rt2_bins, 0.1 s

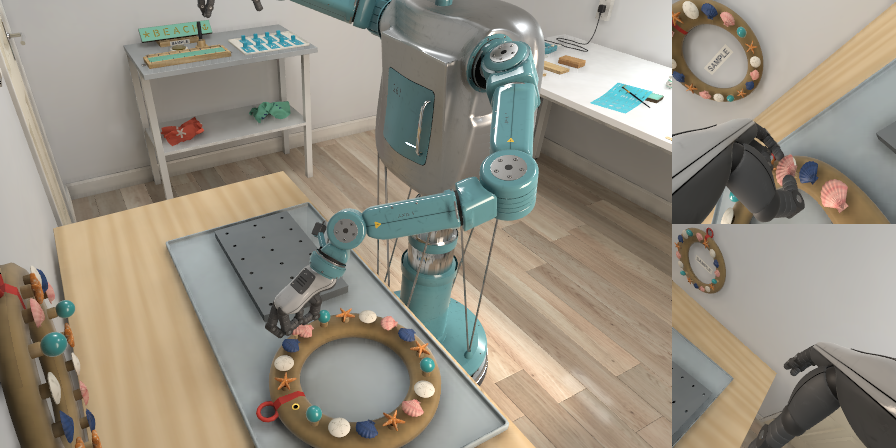R 489 -170 535, 0 -1 -100, 100 0 0, 96, tips 15 -12 123, 21 106 124, 4 106 125. L 592 373 91, 1 0 -100, -98 -20 -1, 14, tips 17 -27 106, 18 -68 108, 7 -44 67. Base. Camera 838 1033 820, -37 -73 -57, -89 45 0

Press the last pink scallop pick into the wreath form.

0 128 128 128 128 128 128 0 128 128 128 128 128 128 128 128 128 135 145 128 128 128 138 255 128 128 128 128 128 128 128 128 128 128 128 128
